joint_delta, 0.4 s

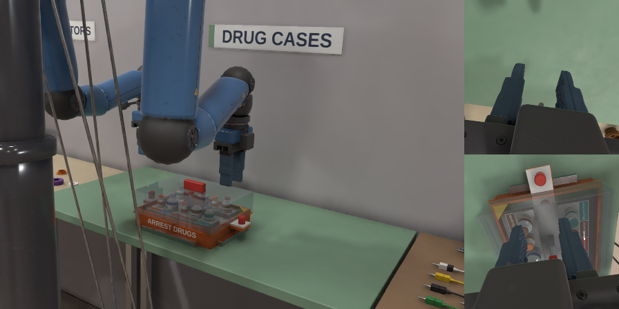R joints -16 -13 122 1 -109 100, 335 -142 144, 0 1 -100, -100 -9 0, 38. L joints 8 3 101 0 -104 -93, 453 269 123, 1 0 -100, -100 -9 -1, 38. Torso joints 798. Base. Camera -490 -747 449, 78 58 -23, 60 -80 5

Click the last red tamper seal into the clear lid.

R733457507494535265500 L500500499500500500500 B500500500
